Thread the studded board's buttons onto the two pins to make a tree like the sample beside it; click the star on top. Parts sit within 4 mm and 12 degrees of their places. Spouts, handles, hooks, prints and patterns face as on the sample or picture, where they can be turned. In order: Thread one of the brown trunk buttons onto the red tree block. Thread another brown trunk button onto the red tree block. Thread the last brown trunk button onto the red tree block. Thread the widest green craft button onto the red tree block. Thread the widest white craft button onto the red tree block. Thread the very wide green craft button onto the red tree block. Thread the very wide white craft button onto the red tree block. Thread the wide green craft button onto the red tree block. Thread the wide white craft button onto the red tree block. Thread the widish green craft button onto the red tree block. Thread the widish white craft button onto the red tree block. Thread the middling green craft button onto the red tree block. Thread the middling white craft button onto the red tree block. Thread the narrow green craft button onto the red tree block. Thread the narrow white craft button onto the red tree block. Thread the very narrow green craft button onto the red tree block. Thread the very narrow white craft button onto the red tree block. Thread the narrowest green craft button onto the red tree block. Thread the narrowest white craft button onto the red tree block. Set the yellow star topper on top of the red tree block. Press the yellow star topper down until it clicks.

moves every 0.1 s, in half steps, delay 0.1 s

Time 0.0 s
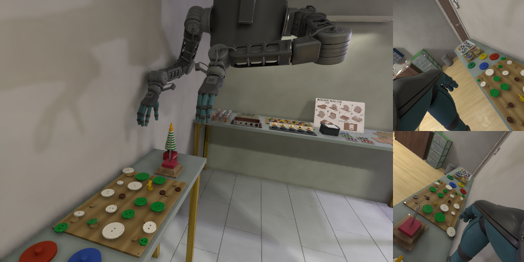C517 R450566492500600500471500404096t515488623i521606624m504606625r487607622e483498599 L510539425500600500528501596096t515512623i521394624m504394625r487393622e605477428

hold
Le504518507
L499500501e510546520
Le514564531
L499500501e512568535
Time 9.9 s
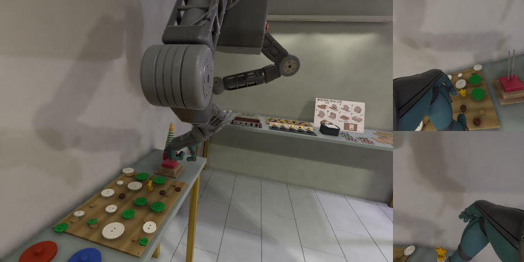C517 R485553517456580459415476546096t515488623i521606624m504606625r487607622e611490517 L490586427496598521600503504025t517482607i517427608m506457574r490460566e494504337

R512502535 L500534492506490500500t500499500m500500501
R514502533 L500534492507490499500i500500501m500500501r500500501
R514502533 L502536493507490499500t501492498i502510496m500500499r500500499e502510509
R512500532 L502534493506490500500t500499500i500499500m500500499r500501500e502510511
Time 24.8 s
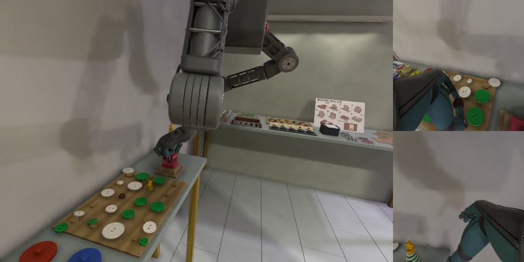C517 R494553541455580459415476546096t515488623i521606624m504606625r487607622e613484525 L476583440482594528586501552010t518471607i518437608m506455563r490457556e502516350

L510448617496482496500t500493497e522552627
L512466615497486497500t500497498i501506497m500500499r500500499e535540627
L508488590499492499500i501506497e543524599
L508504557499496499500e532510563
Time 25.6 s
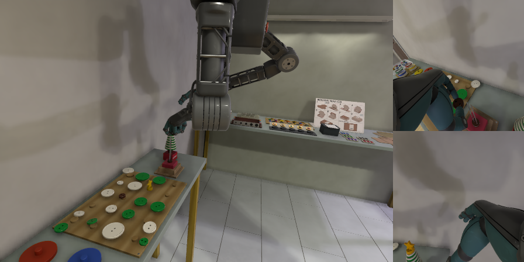C517 R494553541455580459415476546096t515488623i521606624m504606625r487607622e613484525 L479575468482596523578500562010t518471607i518437608m506455562r490457555e511527382

L499500501
L488506513499500499500
L479512527497498494500
L480512526
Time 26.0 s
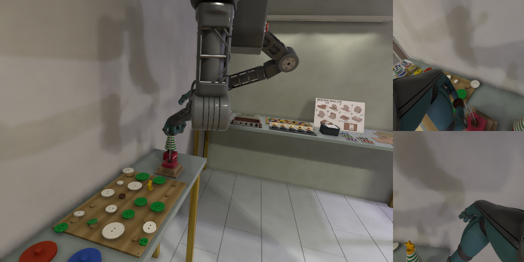C517 R494553541456580459415476546096t515488623i521606624m504606625r487607622e613484525 L479575469483596522579500562010t518471607i518437608m506455563r490457556e511527383

L489510512
L497510503
L499510501
L500508500
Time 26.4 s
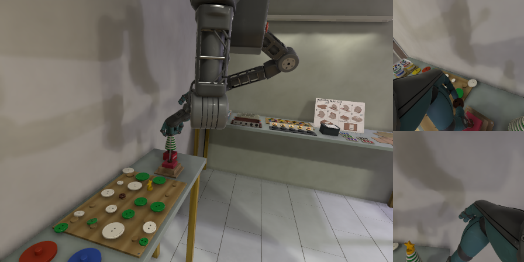C517 R494553541455580459415476546096t515488623i521606624m504606625r487607622e613484525 L476578472485596522578498563010t518471607i518437608m506455563r490457556e510527387

L499508499
hold
L500502500
hold
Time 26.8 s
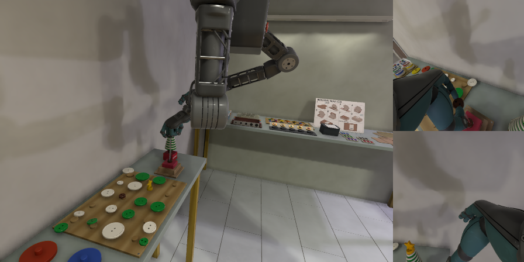C517 R494553541455580459415476546096t515488623i521606624m504606625r487607622e613484525 L476579472485596522578498563010t518471607i518437608m506455563r490457556e510527387

hold
L500518500
L500540500
L500568500
L500586500e495500512
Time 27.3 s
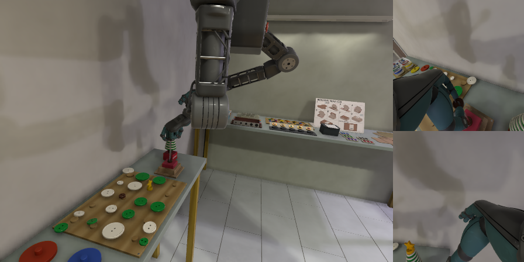C517 R494553541455580459415476546096t515488623i521606624m504606625r487607622e613484525 L476584472485596521578499563010t518471607i518437608m506455563r490457556e511527388

L500596500e493500519
L500592500t499496498i501507497e494500524
L501574499t499495497i501508496
L500548500t500494497i502509495
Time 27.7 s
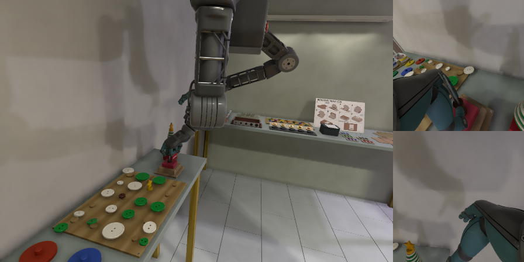C517 R494553541455580459415476546096t515488623i521606624m504606625r487607622e613484525 L476603472484596521578499563010t518471607i518437608m506455563r490457556e510527392

L500522500t500493497i502510495
Lt500496498i502507497m500500499r500500499
Lt500498498i501506497
hold
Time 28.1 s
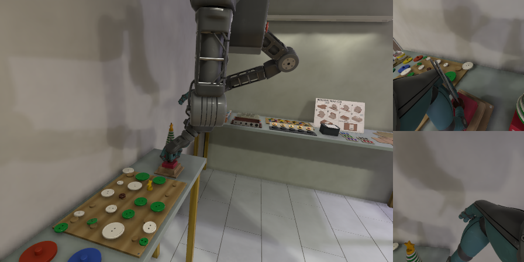C517 R494553541455580459415476546096t515488623i521606624m504606625r487607622e613484525 L476608472485596522578498563010t517471607i518437608m506455563r490457556e510527394

L500500500t500498499i501505498
Lt500499500i501502500
Lt499501500i500499500
Lt499504501i499497500
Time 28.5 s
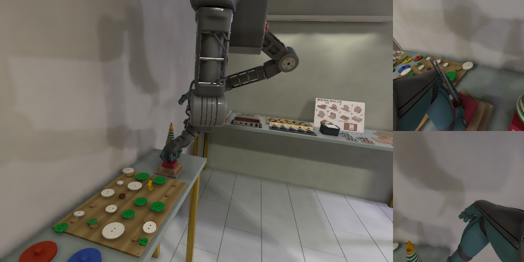C517 R494553541455580459415476546096t515488623i521606624m504606625r487607622e613484525 L476608472485596522578498562010t518471607i519436609m506455562r490457555e510527394

Lt499506501i499495500
Lt499506499i499493499m500501505r500502505
Lt500502499i499496499m500502507r500502507
Lm500502508r500502508
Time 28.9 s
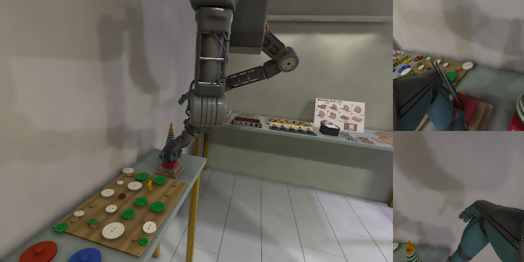C517 R494553541455580459415476546096t515488623i521606624m504606625r487607622e613484525 L476608472485596522578498562019t516477607i517430608m506456565r490458558e510527394

L500498497m500500506r500501505
L504488483m500499505r500500503
L505478463r500500502
L497474430
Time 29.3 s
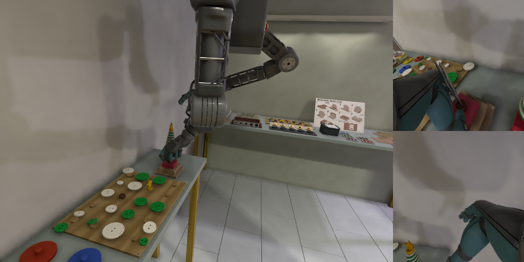C517 R494553541455580459415476546096t515488623i521606624m504606625r487607622e613484525 L476606470485596522578498562019t517477607i517429608m506456573r490460565e510527392

L482474401501498501500e492490398
L464482382501496504500e484482389
L453492381503494506500e479474393
L446500385504494504500e479468401
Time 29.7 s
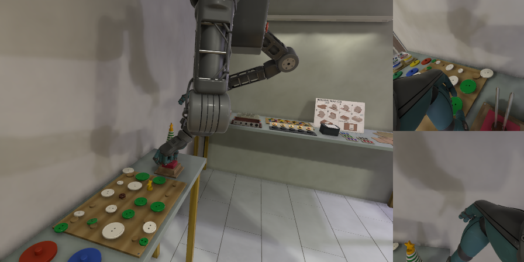C517 R494553541455580459415476546096t515488623i521606624m504606625r487607622e613484525 L472601450483596522577499564019t517477607i517429608m506456574r490460566e509525374

L443504385504494504500e478464410
L441508386501494504500e478460418
L437514390501494504500e477460426
L431520393504496504500e475460436
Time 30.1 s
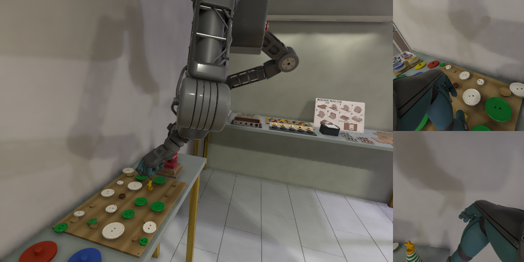C517 R494553541456580459415476546096t515488623i521606624m504606625r487607622e613484525 L459602426479595523574500567019t517477607i517429608m506456574r490460566e504518355

L434526398503496503500e475464448
L444530422501496501500
L457532452
L479522479
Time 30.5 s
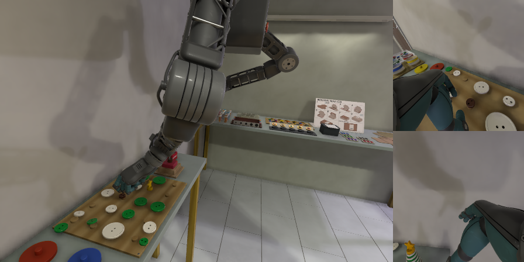C517 R494553541455580459415476546096t515488623i521606624m504606625r487607622e613484525 L446608408476594525573500569019t517477607i517429608m506456574r490460566e499511344

hold
hold
hold
hold
L489506515
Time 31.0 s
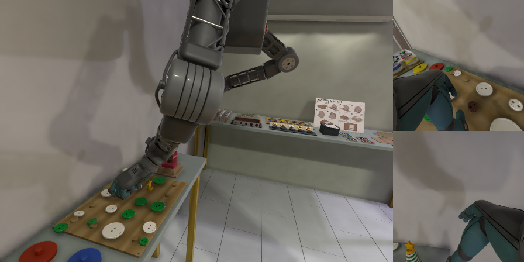C517 R494553541455580459415476546096t515488623i521606624m504606625r487607622e613484525 L445610407476594525573500569019t517477607i517429608m506456574r490460566e499511344

L479514527
L474528531
L479536521
L489534512
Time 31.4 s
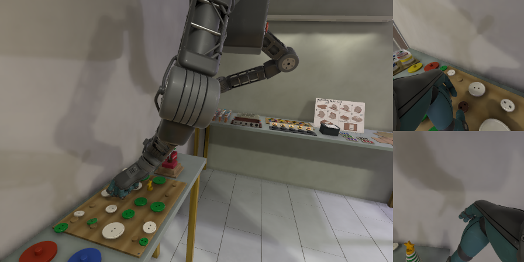C517 R494553541455580459415476546096t515488623i521606624m504606625r487607622e613484525 L441614411476594524572500569019t517477607i517429608m506456574r490460566e498514349

L494524505
L500512500
L500504500
hold
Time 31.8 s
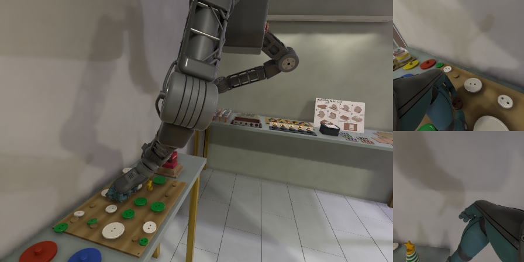C517 R494553541455580459415476546096t515488623i521606624m504606625r487607622e613484525 L440618412476594525572500569019t517477607i517429608m506456574r490460566e497517353

hold
Lt501494500i501506500
Lt501488500i502512500
L500500497t500495500i500501500
Lt500498498i500502498m500500499r500500499
Lt501495497i501505496m500500497r500500497
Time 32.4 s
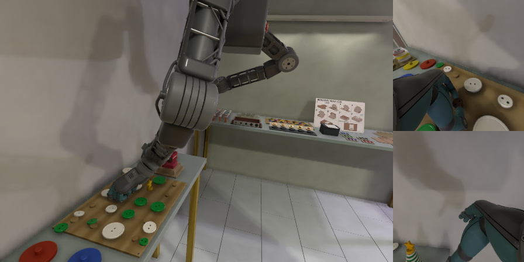C517 R494553541455580459415476546096t515488623i521606624m504606625r487607622e613484525 L440618412476594525573500569010t517470607i518435609m506456574r490460566e497517353

Lt501493497i502509496
Lt500493497m500500497r500500497
Lt500491496i501510496m500500497r500500497
Lm500500497
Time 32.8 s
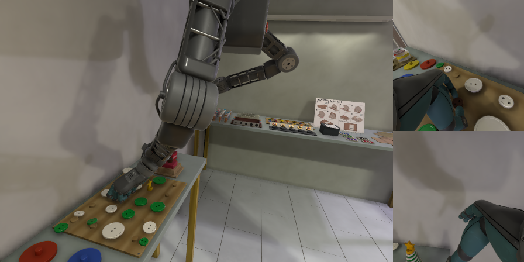C517 R494553541455580459415476546096t515488623i521606624m504606625r487607622e613484525 L440618412476594525572500569009t518470606i518435607m506456571r490460563e497517353

Lm500500497r500500497
Lm500500497
L500492500m500500497r500499497
L500480500e494492490
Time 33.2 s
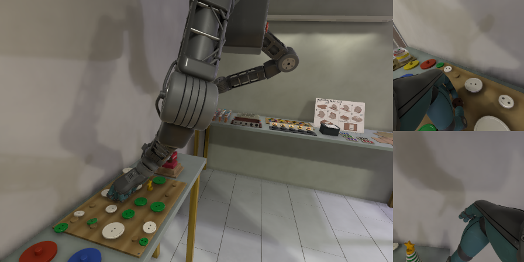C517 R494553541455580459415476546096t515488623i521606624m504606625r487607622e613484525 L440618412476594524572500569009t518470606i518435607m506456567r490460559e497517353

L500466500m500500497r500499498e493488480
L499458501e496486477
L500470500e499492484
Lm500499499r500498499e500496494
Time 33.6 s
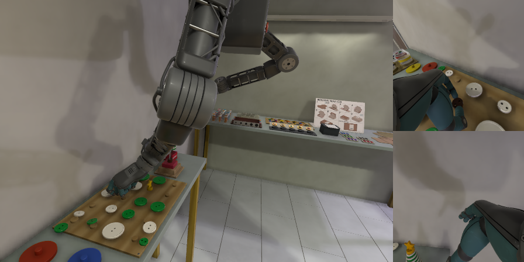C517 R494553541455580459415476546096t515488623i521606624m504606625r487607622e613484525 L440612412476594525572500569009t518470606i518435607m507456563r490458556e496515350

hold
hold
L503472506500504503500
L508442515500512503500
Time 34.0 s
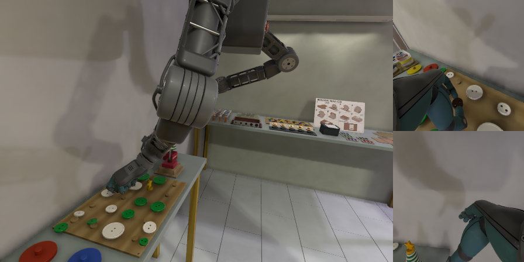C517 R494553541455580459415476546096t515488623i521606624m504606625r487607622e613484525 L440610412476594524573500569010t518470606i518435607m506455562r490457555e496514349

L517420528501528501500
L524416542500542500500e481462455
L532422554500550500500e475464460
L533434561501554501500e476468470
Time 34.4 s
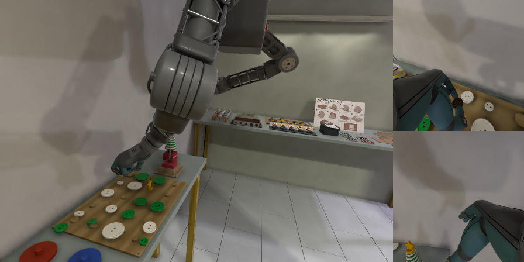C517 R494553541455580459415476546096t515488623i521606624m504606625r487607622e613484525 L444594419481594529586501551010t518470606i518435607m506455562r490456555e495508341

L536446564501558501500e477474477
L536452564501558501500e475476484
L534458566503558500500
L536460567503558500500
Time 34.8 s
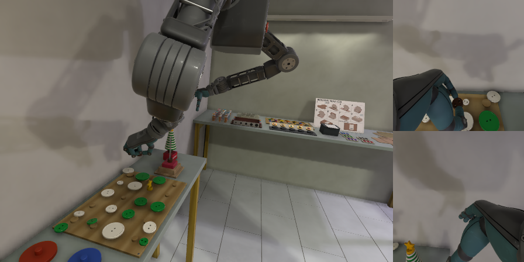C517 R494553541455580459415476546096t515488623i521606624m504606625r487607622e613484525 L452583433493594534599502513010t518470606i518435607m506455562r490456555e490503337

L537466569501560501500
L541468573501558501500
L542472577503556500500
L545474583503556500500e456510531
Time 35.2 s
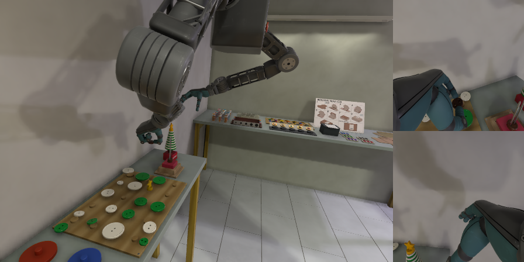C517 R494553541455580459415476546096t515488623i521606624m504606625r487607622e613484525 L459577445506594535597503477010t518470606i518435607m506455562r490456555e485501337

L545482586501552501500e452518545
L545490586500544500500e459526556
L539502567500528500500e477526550
L527510545500514500500
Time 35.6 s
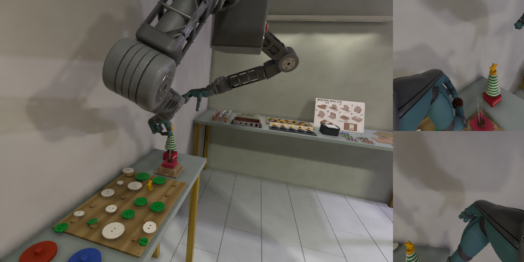C517 R494553541455580459415476546096t515488623i521606624m504606625r487607622e613484525 L469573463517593531583503444010t518470606i518435607m506455562r490456555e476505346

L514510519
L504504507
hold
hold
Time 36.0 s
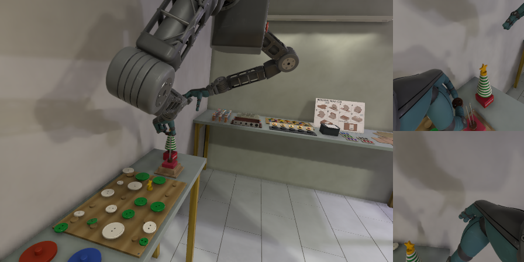C517 R494553541455580459415476546096t515488623i521606624m504606625r487607622e613484525 L473575468519594530579503439010t518470606i518435607m506455562r490456555e475508351

L510506515496500493500
L518514527494498487500
L518514527
L511512512
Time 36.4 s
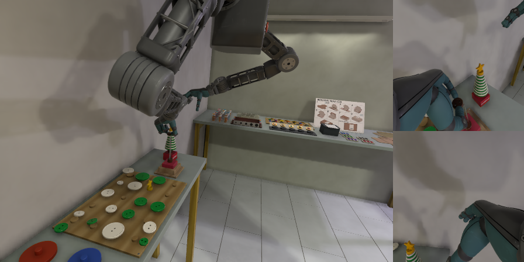C517 R494553541455580459415476546096t515488623i521606624m504606625r487607622e613484525 L475576471523593528580499439010t518470606i518435607m506455562r490456555e475510354

L504510502
L500508503
L500508500
L500508500
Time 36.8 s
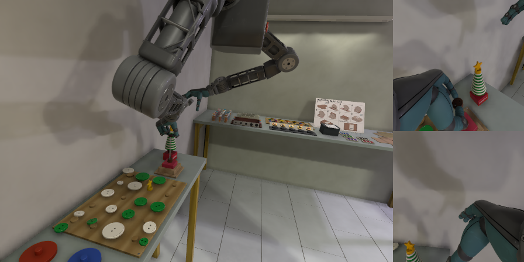C517 R494553541455580459415476546096t515488623i521606624m504606625r487607622e613484525 L476578473524593528580497440010t518470606i518435607m506455562r490456555e476511356

hold
hold
hold
L500518500
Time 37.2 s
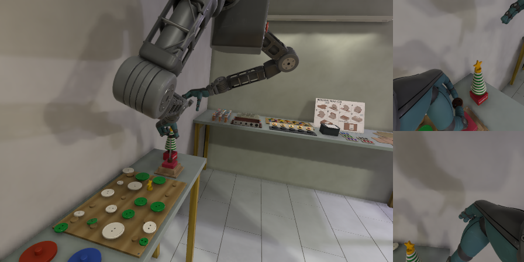C517 R494553541455580459415476546096t515488623i521606624m504606625r487607622e613484525 L476579473524593528580497440010t518470606i518435607m506455562r490456555e476512356

L500538500
L500564500e508512515
L499580499
L500590500
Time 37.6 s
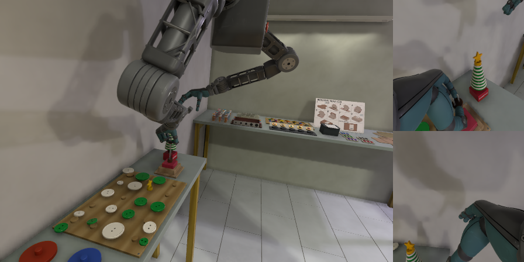C517 R494553541455580459415476546096t515488623i521606624m504606625r487607622e613484525 L476588473524593527580497440010t518470606i518435607m506455562r490456555e477513358

L501588499
L500568500
L500544500500500500500
L500520500
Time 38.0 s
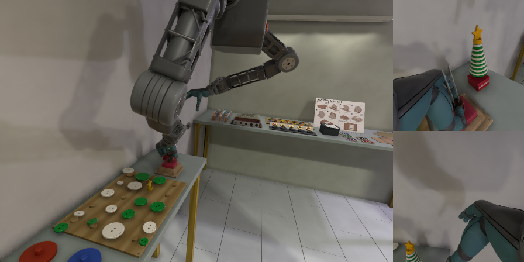C517 R494553541455580459415476546096t515488623i521606624m504606625r487607622e613484525 L476604473525593527580497440010t518470606i518435607m506455562r490456555e482517363

L500506500
hold
hold
L500492500t500493497i501507497
L499484499t500498499i500503499
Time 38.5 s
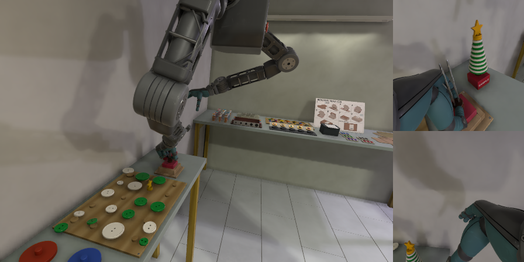C517 R494553541455580459415476546096t515488623i521606624m504606625r487607622e613484525 L476606473525593527580497440010t518470606i518435607m506455562r490456555e483518364

L492474488t500501500i500499500e481486482
L483470475500498500500t500504501i500497500
L469470456500488500500t499506500i499495500
L461474444500474500500t498514504i498485505m500501505r500502504
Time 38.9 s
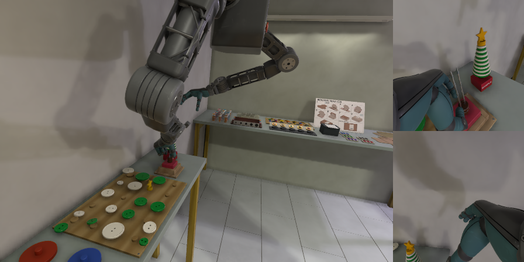C517 R494553541455580459415476546096t515488623i521606624m504606625r487607622e613484525 L474601469524593528580497441013t517473607i518434607m506455562r490456555e480516361

L460484440499460501500t496518511i498484510m500501506r500503506
L461494441498452504500t498514510i499488509m500500506r500502507e546496467
L465502446498448504500t498508507i499493506m500500506r500501506
L465506448498448504500m500500505
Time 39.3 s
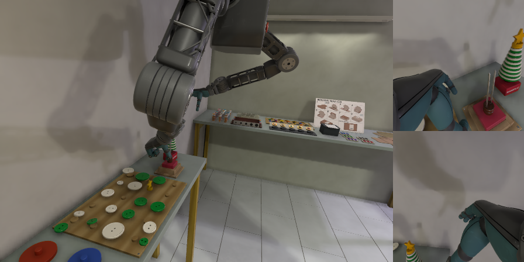C517 R494553541456580459415476546096t515488623i521606624m504606625r487607622e613484525 L465598457514593533594498466040t514491617i515416618m506456569r490459562e486513352

L467512451499448501500m500501504r500500503
L466518453497446503500t501500500
L462526451498448504500r500500501e533514513
L463534455498454504500e523514517
